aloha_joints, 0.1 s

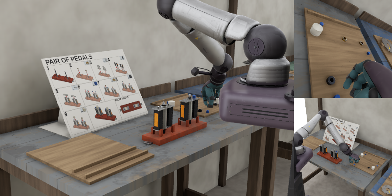R joints 18 72 -54 108 131 42 -94, 330 -434 835, 0 0 -100, 53 -85 0, 11, tips 18 28 106, 17 66 107, 7 44 74, -10 41 66, -21 39 59. Torso joints 735. Base. Camera -82 1117 1261, 40 -89 -24, -91 -41 1
[0.307, 1.251, -0.949, 1.886, 2.279, 0.736, -1.642, 0.12, 0.018, 0.028, 0.106, 0.017, 0.066, 0.107, 0.007, 0.044, 0.074, -0.010, 0.041, 0.066, -0.021, 0.039, 0.059, 0.735, 0.000, 0.000, 0.000]

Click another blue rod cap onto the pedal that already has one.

[0.316, 1.262, -0.948, 1.872, 2.284, 0.734, -1.643, 0.12, 0.017, 0.028, 0.106, 0.017, 0.066, 0.108, 0.006, 0.044, 0.073, -0.010, 0.041, 0.066, -0.022, 0.039, 0.059, 0.735, 0.000, 0.000, 0.000]
